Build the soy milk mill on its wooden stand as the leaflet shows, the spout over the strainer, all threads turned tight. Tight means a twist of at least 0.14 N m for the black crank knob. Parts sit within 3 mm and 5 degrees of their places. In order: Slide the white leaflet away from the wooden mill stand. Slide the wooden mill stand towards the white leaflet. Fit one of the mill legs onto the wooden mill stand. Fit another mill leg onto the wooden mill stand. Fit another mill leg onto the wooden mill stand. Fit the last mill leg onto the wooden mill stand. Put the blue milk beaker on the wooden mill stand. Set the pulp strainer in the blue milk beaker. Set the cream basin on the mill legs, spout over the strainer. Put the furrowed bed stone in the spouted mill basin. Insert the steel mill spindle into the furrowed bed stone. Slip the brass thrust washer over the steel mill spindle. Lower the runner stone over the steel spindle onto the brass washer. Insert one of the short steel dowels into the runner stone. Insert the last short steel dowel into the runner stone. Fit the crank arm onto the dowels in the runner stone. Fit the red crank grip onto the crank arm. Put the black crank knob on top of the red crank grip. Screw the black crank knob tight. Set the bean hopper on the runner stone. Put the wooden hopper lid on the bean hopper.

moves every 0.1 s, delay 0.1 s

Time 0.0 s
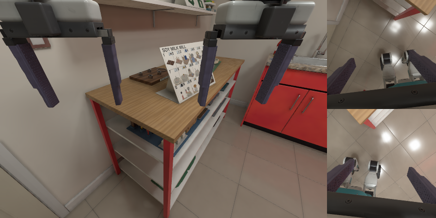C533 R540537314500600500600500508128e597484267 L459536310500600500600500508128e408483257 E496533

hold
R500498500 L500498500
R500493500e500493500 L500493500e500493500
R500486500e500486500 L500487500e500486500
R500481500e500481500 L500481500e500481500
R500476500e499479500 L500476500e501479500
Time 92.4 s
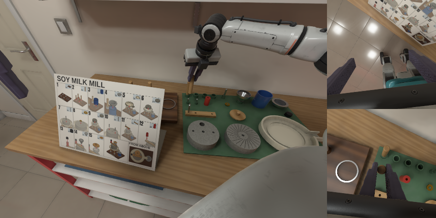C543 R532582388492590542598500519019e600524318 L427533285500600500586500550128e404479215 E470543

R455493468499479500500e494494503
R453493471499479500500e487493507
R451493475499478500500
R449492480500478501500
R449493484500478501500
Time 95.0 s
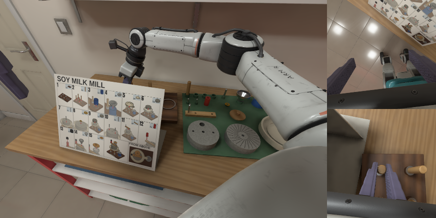C543 R453591375458590508520500598019e547530332 L427533285500600500586500550128e404479214 E470543

R500506500
R500506500
R500506500
R500506500
R500506500
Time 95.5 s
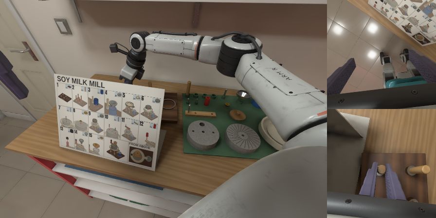C543 R453595375458590508520500598019e547531332 L427533285500600500586500550128e404479214 E470543

R500505500
R500505500
R500506500
R500505500
hold
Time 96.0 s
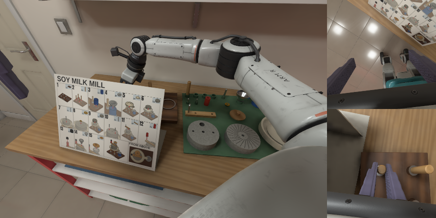C543 R453597375458590509520500598019e547532332 L427533285500600500586500550128e404479215 E470543

hold
R500503500500500500515
hold
hold
hold
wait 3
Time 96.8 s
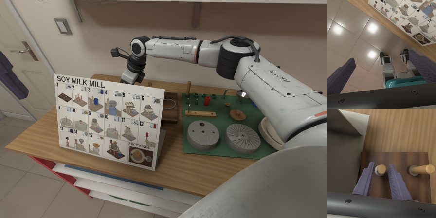C543 R453598375458590509520500598034e547533332 L427533285500600500586500550128e404479215 E470543

hold
R500486501e500490499
R503473502500501500500
R514472506500508499500
R528481512499516499500
R542490519500523500500
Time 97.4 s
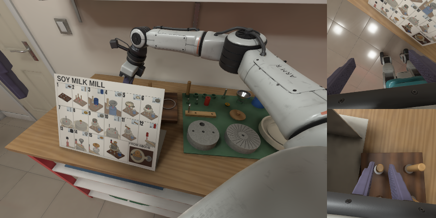C543 R456589376459590511525500597034e549528332 L427533285500600500586500550128e404479215 E470543

R550497523500527500503e537490498
R553499524500528500500e535490496
R554499524499529500500e531492495
R554499523499529500500e528494494
R554499523500529499500
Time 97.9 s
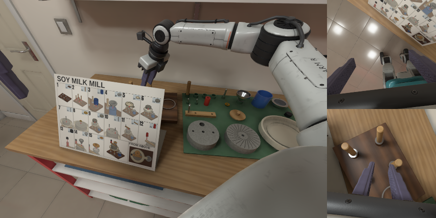C543 R485586389470590530572501569037e571522330 L427533285500600500586500550128e404479215 E470543

R555499523500530499500
R555499523500530500500
R555499522500529500500e515497495
R555500521500529499500e510496496
R554500521500529499500e507499497
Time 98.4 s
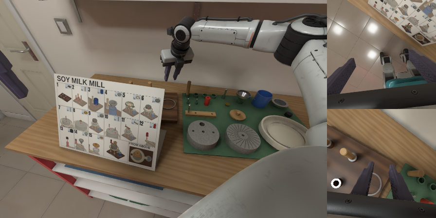C543 R515586402491590542598501520037e581521327 L427533285500600500586500550128e404479214 E470543

R552502520499528500500e504502499
R541507516500522500500e502503500
R528511510500514499500
R514508505500507499500
hold
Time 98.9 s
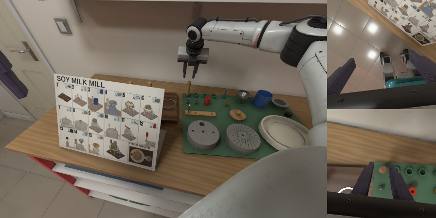C543 R537589410508591541598500481037e582522327 L427533285500600500586500550128e404479214 E470543

R499500500
hold
hold
hold
R500510499
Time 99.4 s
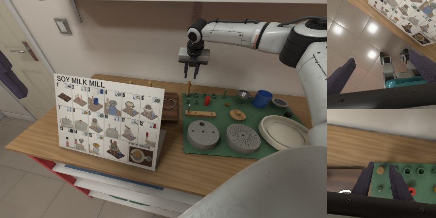C543 R537589410508591541598500480037e582522327 L427533285500600500586500550128e404479214 E470543

R499519499
R500521500
R500519500
R500518500
R500516500
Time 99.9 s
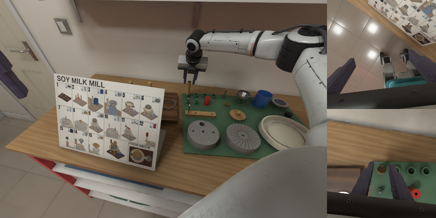C543 R537599410508591541598500480037e582526328 L427533285500600500586500550128e404479215 E470543

R500510500
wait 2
R500499500500500500463
hold
R500500500
hold
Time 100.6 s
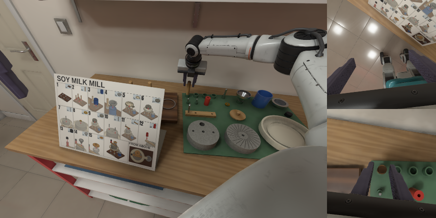C543 R537602410508591541598500480037e582527328 L427533285500600500586500550128e404479215 E470543

hold
hold
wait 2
R500488500
R498477499500499500500e501489498
R488475493500493500500e503488497
